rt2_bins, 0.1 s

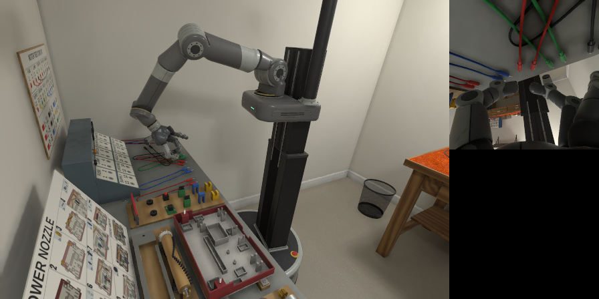R 480 -55 62, -58 4 -81, -29 -94 16, 19, tips 0 -22 158, 30 124 157, 0 20 160, -30 124 157. Base. Camera 566 1036 609, -26 -87 -43, -96 26 6

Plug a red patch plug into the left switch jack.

0 128 128 119 130 137 124 223 128 128 128 128 128 128 128 128 128 128 128 128 128 128 128
